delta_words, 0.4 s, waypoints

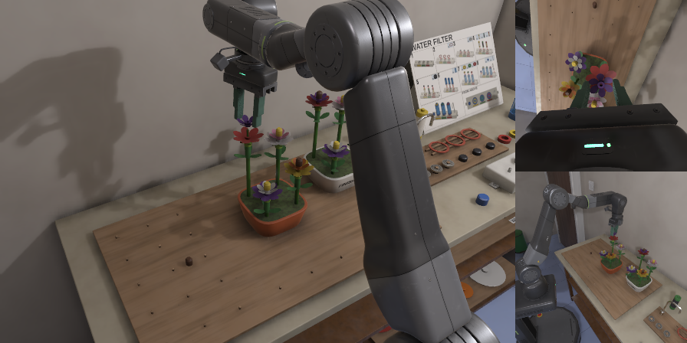R -22 491 845, -7 100 -7, -76 -1 64, 42. Base. Camera 794, 0 60 80, 100 0 0

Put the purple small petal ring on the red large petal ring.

R down 7 tipaway 0 close 2 B500500500
